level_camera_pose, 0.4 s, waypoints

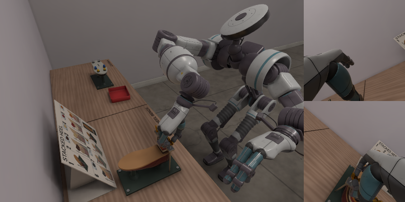R 55 567 536, -5 100 3, -83 -2 -56, 2, tips 24 42 133, 27 72 135, 9 56 78. L 233 480 315, -50 78 -37, 63 62 47, 119, tips 21 14 152, 30 -130 154, 6 -130 154. Base. Camera 761, -2 56 83, 100 3 0
R514642384495600503417498444002t500500500i500500500m500500500 L558620329450578463563562547119t500500500i500500500m500500500 B500500500

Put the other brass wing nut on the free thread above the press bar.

R514644384494600501423496436000t501506498i501494498
